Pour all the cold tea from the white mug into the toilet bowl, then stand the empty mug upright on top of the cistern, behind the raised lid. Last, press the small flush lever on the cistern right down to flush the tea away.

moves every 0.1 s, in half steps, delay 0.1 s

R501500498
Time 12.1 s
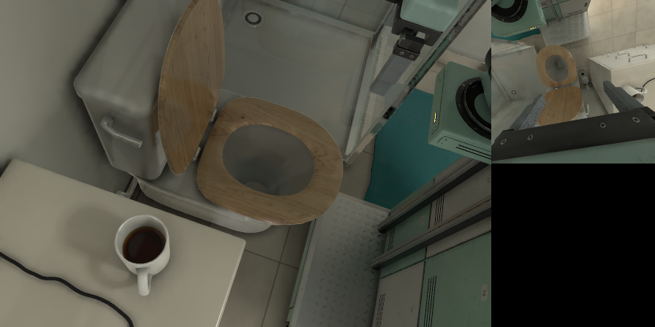C562 R559598340500600500470500404110e641519354

R496502495499496502500
R488508493498490504500
R474516489494482506500
R460524481492474507500
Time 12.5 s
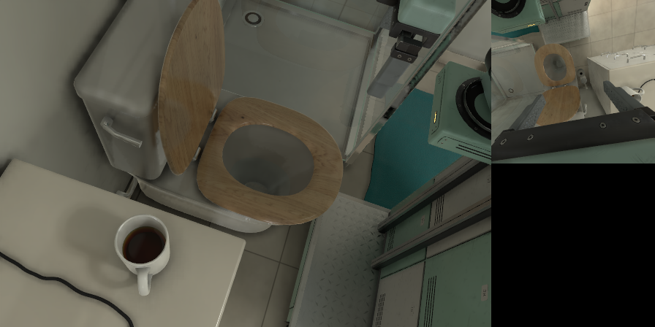C562 R557599340499600499474499403110e640519354

R450530478490466510500
R447532476489462512500
R445532475489462512500
R443532474489462512500
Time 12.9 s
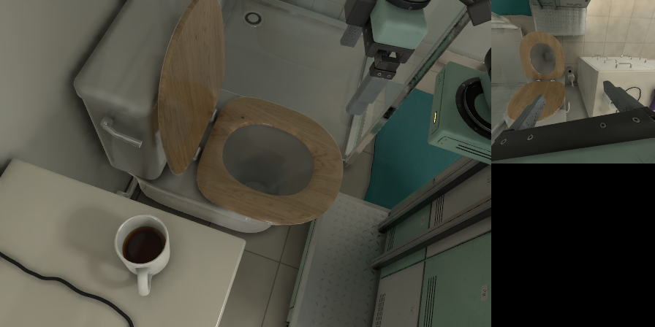C562 R547605336493599491497491400110e632519354

R443532474489462512500
R445532475489462512500
R448532474489462512500
R448532474489462512500
